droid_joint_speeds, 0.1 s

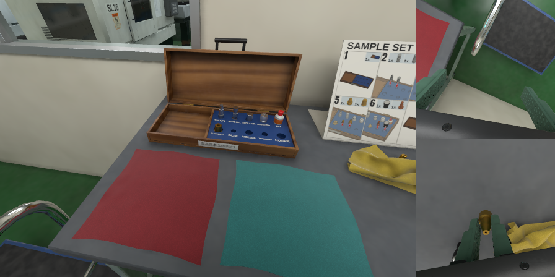R joints 134 107 -82 121 -90 100 -135, 337 -551 72, 11 -8 -99, 52 85 -1, 17. L joints 15 127 40 97 126 -98 29, 461 381 249, 0 0 -100, 0 100 0, 110. Torso joints 264. Base. Head -5 40. Camera 241 -8 374, 76 -7 -64, -9 -100 0

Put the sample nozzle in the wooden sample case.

[0.05, -0.34, 0.35, -0.13, 0.23, 0.35, 0.16, 0.89, 0.00, 0.00, 0.00, 0.00, 0.00, 0.00, 0.00, 0.00, 0.000, 0.000, 0.000, 0.00, 0.00, 0.00]
